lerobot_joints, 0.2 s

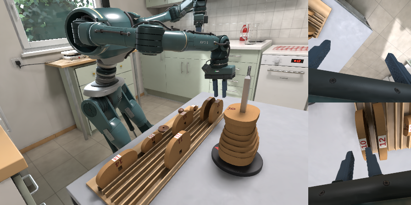R joints 84 21 -95 69 82 -79 -17, 576 -119 139, 10 -4 -99, -92 39 -11, 24. L joints 104 40 -86 97 102 -102 58, 463 176 343, 0 0 -100, 0 100 0, 110. Torso joints 409. Base. Camera 517 -852 433, -29 86 -41, 96 28 -8
{"right_j1.pos": 84.2, "right_j2.pos": 20.8, "right_j3.pos": -95.3, "right_j4.pos": 69.2, "right_j5.pos": 81.6, "right_j6.pos": -79.3, "right_j7.pos": -17.1, "right_grip.pos": 22, "left_j1.pos": 103.8, "left_j2.pos": 40.3, "left_j3.pos": -85.7, "left_j4.pos": 96.8, "left_j5.pos": 102.2, "left_j6.pos": -101.8, "left_j7.pos": 58.2, "left_grip.pos": 100, "t1.pos": 409.2, "forward.pos": 0.0, "left.pos": 0.0, "turn_left.pos": 0.0}

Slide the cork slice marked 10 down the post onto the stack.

{"right_j1.pos": 84.3, "right_j2.pos": 17.8, "right_j3.pos": -95.2, "right_j4.pos": 63.1, "right_j5.pos": 87.4, "right_j6.pos": -80.7, "right_j7.pos": -21.2, "right_grip.pos": 22, "left_j1.pos": 104.0, "left_j2.pos": 40.2, "left_j3.pos": -85.6, "left_j4.pos": 96.6, "left_j5.pos": 102.4, "left_j6.pos": -102.0, "left_j7.pos": 58.1, "left_grip.pos": 100, "t1.pos": 407.3, "forward.pos": -0.1, "left.pos": -0.1, "turn_left.pos": 0.0}
